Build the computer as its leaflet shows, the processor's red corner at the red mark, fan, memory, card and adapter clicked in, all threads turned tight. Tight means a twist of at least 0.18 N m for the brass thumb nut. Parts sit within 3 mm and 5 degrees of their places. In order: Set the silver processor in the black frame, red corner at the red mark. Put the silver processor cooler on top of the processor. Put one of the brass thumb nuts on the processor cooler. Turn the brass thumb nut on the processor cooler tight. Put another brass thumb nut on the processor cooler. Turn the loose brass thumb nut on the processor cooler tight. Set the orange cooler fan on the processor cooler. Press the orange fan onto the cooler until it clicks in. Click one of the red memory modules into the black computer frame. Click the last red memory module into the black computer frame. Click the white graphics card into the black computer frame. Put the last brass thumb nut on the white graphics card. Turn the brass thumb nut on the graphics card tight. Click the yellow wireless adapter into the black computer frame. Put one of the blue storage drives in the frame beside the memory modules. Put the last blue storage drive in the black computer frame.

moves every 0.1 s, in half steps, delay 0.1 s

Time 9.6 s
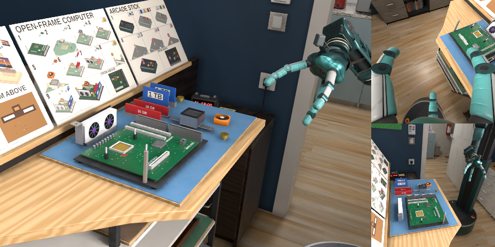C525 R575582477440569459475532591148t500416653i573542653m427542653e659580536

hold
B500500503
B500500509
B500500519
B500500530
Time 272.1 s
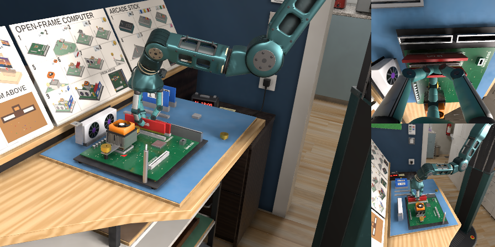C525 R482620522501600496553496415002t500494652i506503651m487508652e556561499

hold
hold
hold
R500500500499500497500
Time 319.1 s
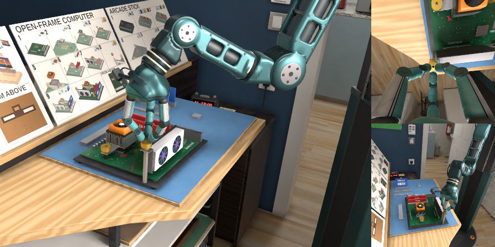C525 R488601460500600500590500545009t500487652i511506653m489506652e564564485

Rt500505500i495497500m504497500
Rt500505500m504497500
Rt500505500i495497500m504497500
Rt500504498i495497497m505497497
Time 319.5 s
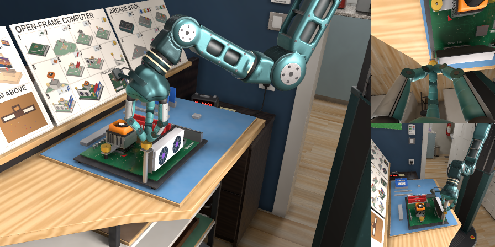C525 R488601460500600500590500545000t500492653i508504654m492504654e564564485

R500500500500478500500t500505497i493496496m507496496
R500500500500440500500t500506497i493496496
R500500500500410500500
R499500502498402499500
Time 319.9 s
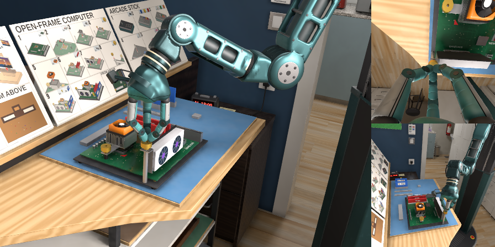C525 R489601460500600500574499568000t500493653i507504653m493504653e563564486

R497500501497400501500
R497500501499400502500
R498500499500400500500
R500498500500400500500
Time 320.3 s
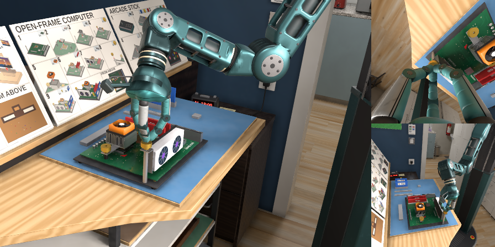C525 R489601460500600500500500600000t500493653i507504653m493504653e552559487

R500508500498422499500t500505498
R498526499498462499500
R498530499501512498500
R500528500503558499500t500507496i491495495m509495495
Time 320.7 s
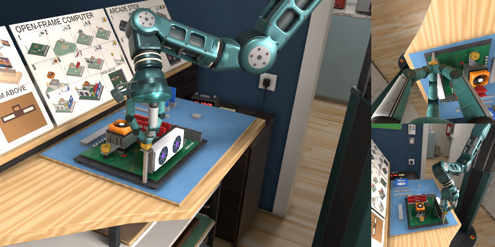C525 R488602460499600499466501594000t500493653i506504653m493504653e547556487

R500528500502586496500t500513493i484491490m517490490
R499528502502598496500t500518489i478487484m522487484
R502526501501600498500t500518490
R502526501501600498500
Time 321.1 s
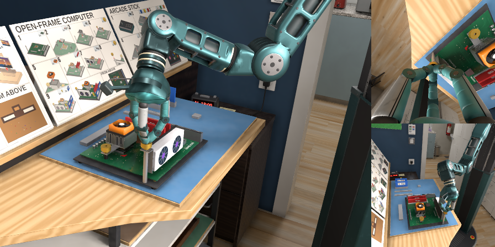C525 R488602460499600500525500597000t500494652i506503652m494503652e554560487

R502526501499598497500
R503526499501598498500m521488485
R503516499501578498500
R503500499501540498500
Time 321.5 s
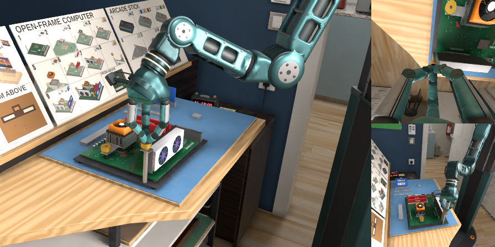C525 R488602460499600500581501559000t500494652i506503652m494503652e563564486

R503492499
hold
R502494501
hold
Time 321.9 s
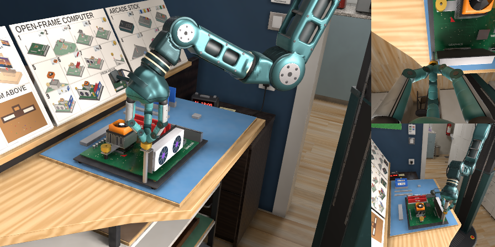C525 R488602460500600500586500550000t500494653i506503652m494503652e564564486

hold
R498500499500462500500
R498500499500422500500
R497500501498406499500
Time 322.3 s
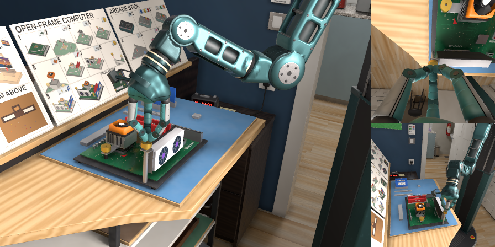C525 R489601460500600500576500566000t500494653i506503652m494503652e564564486

R499500502498406499500t500511494i486492491m514492491
R499500502500404500500t500504497i495497497m505497497
R500498500500404500500t500503498i496498498m504498498
R498498499498404499500
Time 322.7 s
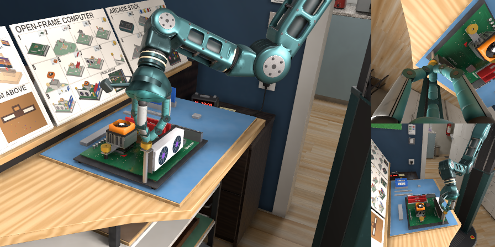C525 R489601461500600500515500599000t500493653i507504653m493504653e556561487

R498502499498412499500
R498518499500444500500t500504498i495497497
R500530500500486500500
R502526501500536500500
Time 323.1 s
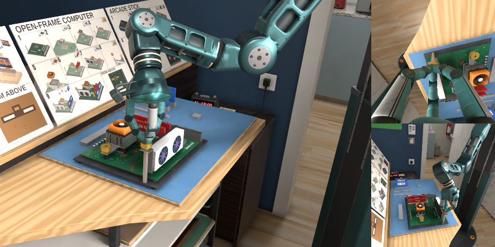C525 R488602460499600499466500594000t500493652i507504652m493504652e547556486

R502526501501574498500t500509495i488493493m512493493
R502526501502592496500t500515491i481489487m519489487
R502526501500596496500t500517490i479488485m521488485
R502526501499596497500t500517491
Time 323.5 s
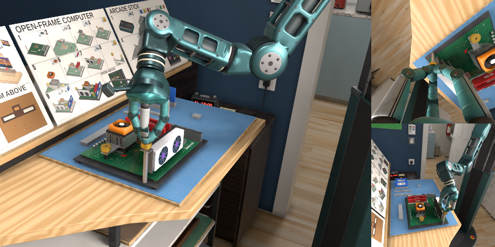C525 R488603460499600500524501597000t500494652i506503652m494503652e555561487

R504524500501596498500i479488486
R503524499501596498500t500513494i484491491m516491491
R503522499499590497500t500509497i489493495m511494495
R503508499501558498500t500509496i488493494
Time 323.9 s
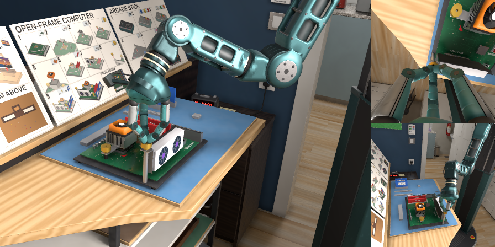C525 R488603461499600499574501567000t500494652i506503652m494503652e562563487

R503494499501524498500t500510495i487493493m513493493
R501492498t500512494i486492491m514492491
Rt500513493i485491490m515491490
Ri484490489m516491489
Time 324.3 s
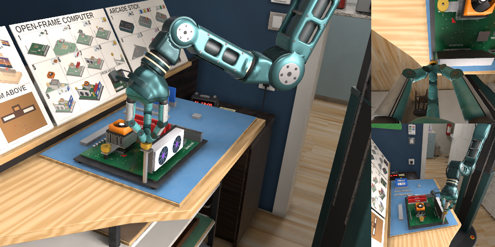C525 R488602460500600500585500553000t500493653i506504653m494504653e564564486

Rt500514492i483490488m517490488
R500498500500494500500t500515492i482489488m518490488
R500500500500462500500t500516491i481489487m519489487
R497502501500428500500i480488486m520488486
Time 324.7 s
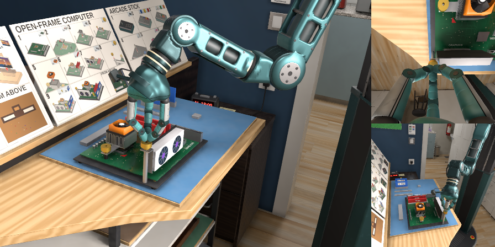C525 R489601460500600500582500557000t500493653i506503653m494503653e564564486

R497500501500410500500t500514492i482490488m518490488
R499498502500408500500t500507496i491495495m509495495
R500500500498408499500t500504497i495497497m504497497
R500500500498406499500i495497497
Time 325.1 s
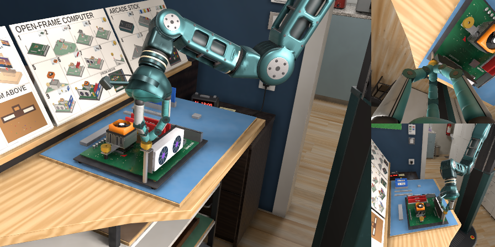C525 R489601461500600500531500595000t500493653i506504653m494504653e558562487

R498500499500406500500t500504498i495497497
R498502499500414500500t500504498i495497497m505497497
R498518499498446499500
R500530500498486499500
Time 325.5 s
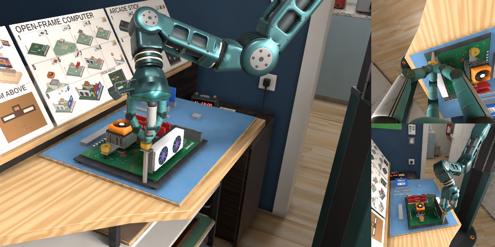C525 R488602460500600499466501594000t500492653i506504653m493504653e547556487

R502526501501536498500
R502526501501576498500t500510495i488493493m512493493
R502526501502594496500t500516491i481489487m519489487
R502526501502598496500t500518490i479488485m521488485
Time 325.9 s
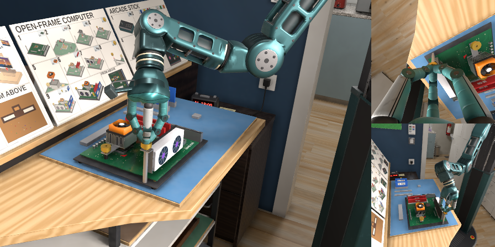C525 R488602460499600499499501600000t500493652i506504652m493504652e550558487

R504526502502598496500
R504524500501598498500m521488486
R504524500501598498500i479488486
R504522500499592497500
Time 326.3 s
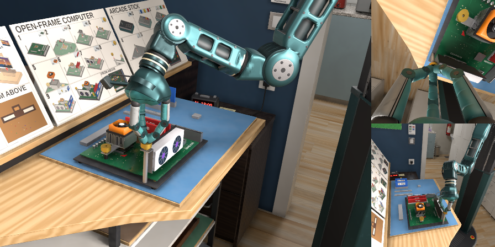C525 R488603460499600500564501577000t500494652i506503652m494503652e560563487

R504508500499560497500
R504494497
R503490499i479488485
Rt500518490m521488485
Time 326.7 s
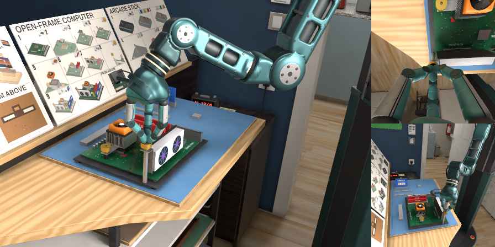C525 R488602460501600500586500551000t500493652i506503652m494503652e564564486

R502496501
hold
R498500499500494500500
R498500499500462500500
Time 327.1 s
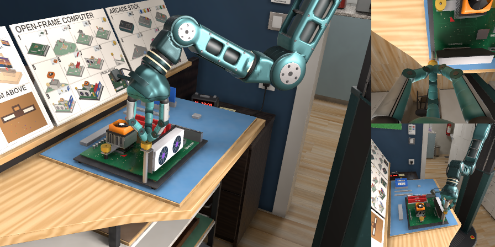C525 R489601460500600500585500552000t500494653i506503652m494503652e564564486

R498500499500426500500
R499500502500410500500t500515492i481489488m518489488
R499500502499406502500t500508496i490494494m510494494
R500500500499404502500t500503498i495497498m504498498
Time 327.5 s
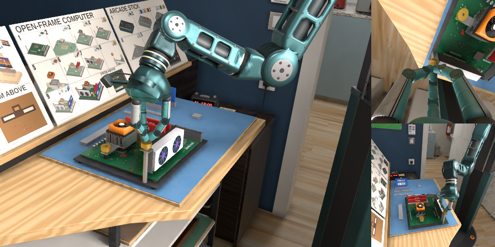C525 R489601460500600500549500587000t500493653i506503653m494503653e560563487

R500500500498404499500i496497497
R497500501498406499500
R497502501500412500500
R498516499500444500500
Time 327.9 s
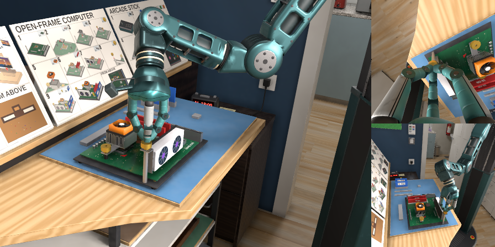C525 R488601460500600499481501598000t500492653i507504653m493504653e551558487

R501530498501486498500
R502526501501536498500
R502526501501574498500t500510495i488493493m512493493
R502526501502592496500t500516491i481489487m519489487
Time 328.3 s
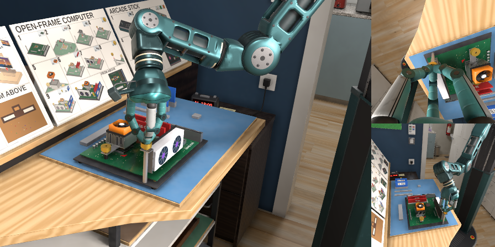C525 R488602460499600499482501598000t500492652i507504652m493504652e548557487

R503526499502596496500t500518490i479488485m521488485
R503526499501596498500i479488485
R502524501501596498500
R502524501501596498500i478488486m521488486
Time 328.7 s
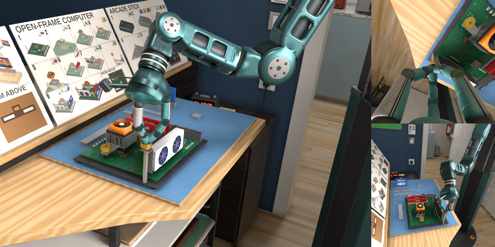C525 R488603460499600500548501588000t500494652i506503652m494503652e558562487

R503522499501592498500
R503508499501558498500
R503494499499522497500
R503490499t500518490
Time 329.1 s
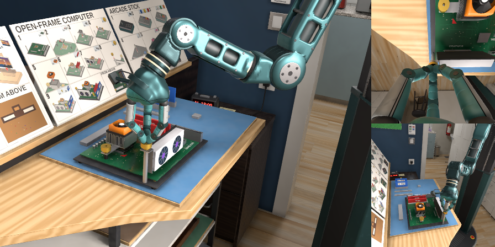C525 R488602460501600500585500553000t500493652i506503653m494503652e564564486

Rm521488485
R502496501i478488484
hold
R498500499499496502500
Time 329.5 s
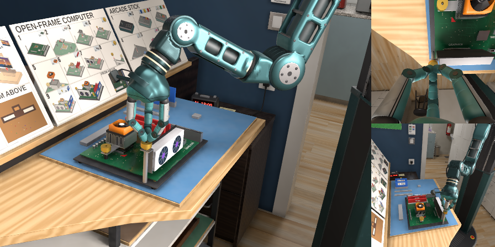C525 R489601460501600500585500553000t500494653i506503653m494503653e564564486

R498500499500464500500
R499502502500428500500
R499500502500410500500t500515492i481489487m518489488
R500500500500406500500t500508496i490494494m510494494
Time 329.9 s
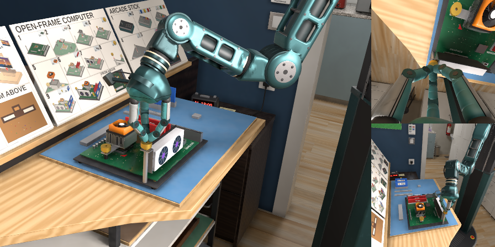C525 R489602460500600500562500578000t500494653i506503653m494503653e562563487

R498498499500406500500t500504498i496497497m504498497
R498500499498406499500
R497500501498406499500t500504498
R499504502500412500500i495497497m505497497
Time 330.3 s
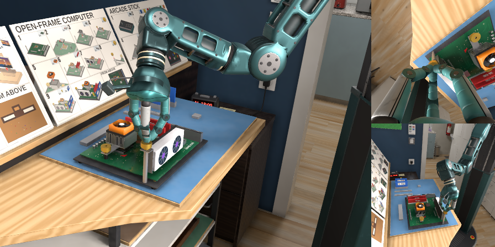C525 R489601460500600500489500599000t500493653i507504653m493504653e550558487

R500516500500444500500
R501530498500486500500
R500526500500536500500t500503498
R500526500501574498500t500509495i488493493m512493493
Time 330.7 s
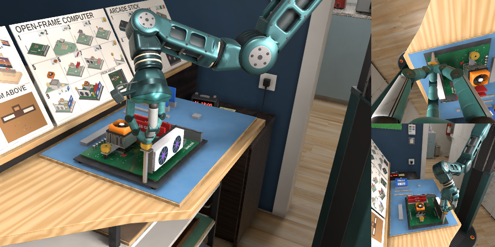C525 R488602460499600499474500597000t500493652i507504652m493504652e548557487

R500526500502592496500t500515491i481489487m519489487
R500526500500596496500t500517490i479488485m521488485
R502526501499594497500
R502524501501596498500i479488486m521488486
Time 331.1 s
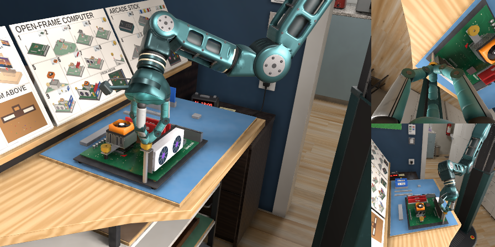C525 R488603460500600499531501595000t500494652i506503652m494503652e555561487

R503524499501596498500t500517491
R503522499501588498500
R503508499501558498500i478488486
R503494499
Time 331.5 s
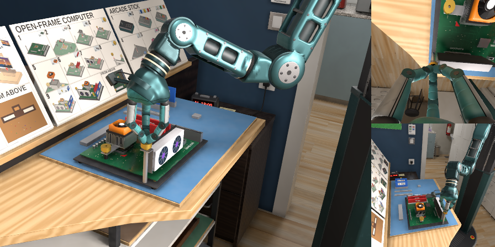C525 R488603461499600500581501558000t500494652i506503652m494503652e563564486

R503490499
Rm521488485
hold
hold
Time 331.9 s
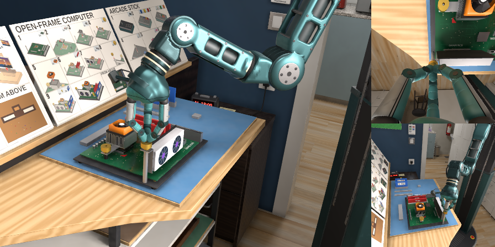C525 R489601460500600500584500554000t500494652i506503653m494503652e564564486

R498500499500464500500
R498502499500426500500
R497500501500408500500
R497500501498408499500t500515492i481489487m518489488
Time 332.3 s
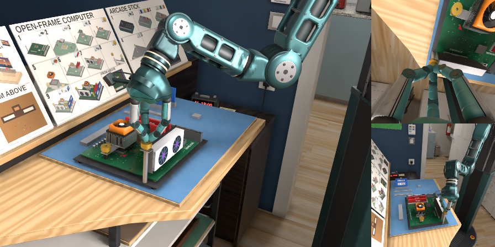C525 R489602460500600500561500579000t500494652i506503653m494503652e562563487

R497500501498408499500t500508496i490494494m510494494
R500500500497408501500t500504498i496497497m504497498
R500498500499408502500t500503497
R498502499500414500500t500504498
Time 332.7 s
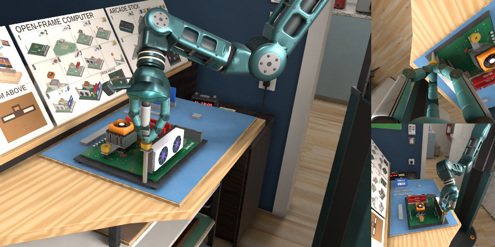C525 R489601460500600500497500600000t500493653i507504653m493504653e553560487

R498518499501446498500i495497497
R500530500501486498500
R502526501500534500500t500504498
R502526501501572498500t500510495i488493493m511493493
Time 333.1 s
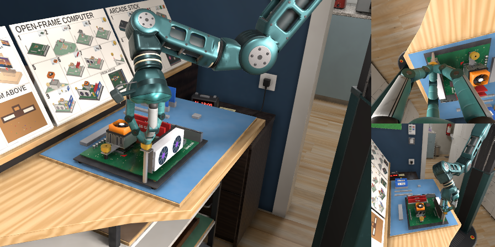C525 R488602460499600499474500597000t500492653i507504653m494504653e548557487

R502526501502592496500t500516491i481489487m519489487
R502526501500596496500t500518490i478488485m521488485
R502526501499596497500
R502526501501596498500
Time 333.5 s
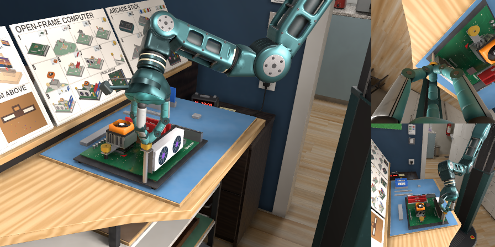C525 R488603460500600499531501595000t500494652i506503652m494503652e555561487

R504526502501594498500m521488485
R503522499501588498500
R503508499501558498500
R503494499
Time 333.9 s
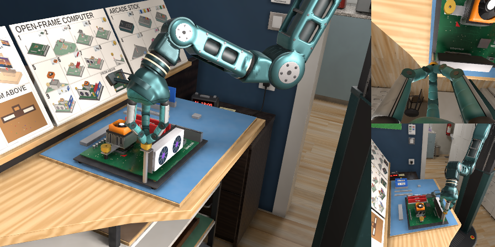C525 R488603460499600500583501556000t500494652i506503652m494503652e564564486

R502490501t500518490
R502492501i478488485
hold
hold
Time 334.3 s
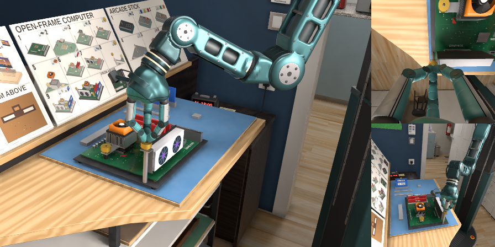C525 R488602460500600500584500555000t500494652i506503652m494503652e564564486

R498500499500464500500m521488485
R498500499500426500500
R497500501500410500500
R497500501500408500500t500512494i485492491m514492491
